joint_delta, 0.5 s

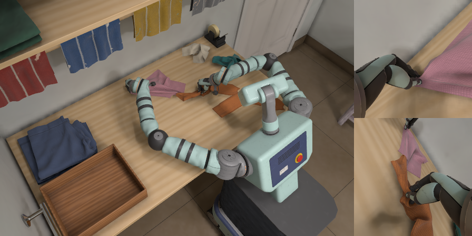R joints 114 48 -65 110 95 -101 99, 587 5 826, 1 0 -100, 94 33 0, 0, tips 18 41 102, 20 53 108, 4 32 100. L joints 107 63 -66 63 85 -66 54, 821 302 824, 17 -1 -99, -98 -8 -17, 0, tips 14 -31 105, 18 -40 105, 3 -38 105. Torso joints 41. Base. Camera -118 731 2052, 44 -35 -83, -60 -80 2

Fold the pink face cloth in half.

R499504500504503499498500t500525483i495465484m500498499 L500491504466501510470500t503464480i495523485m502510493 B500500500
